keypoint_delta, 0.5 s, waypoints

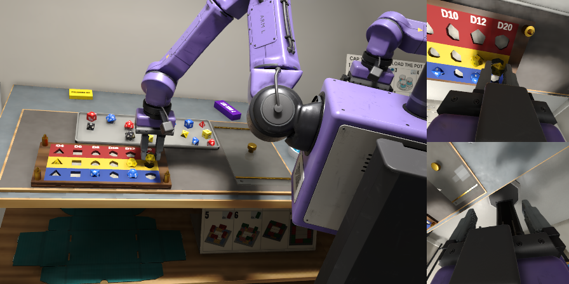R 448 405 963, 0 100 0, 99 0 -15, 94. L -52 608 928, 0 100 0, 98 0 21, 27. Base. Camera 1519, 10 50 86, 98 -19 0

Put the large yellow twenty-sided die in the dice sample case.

R500500500 L499518501496500499506499500 B500500500
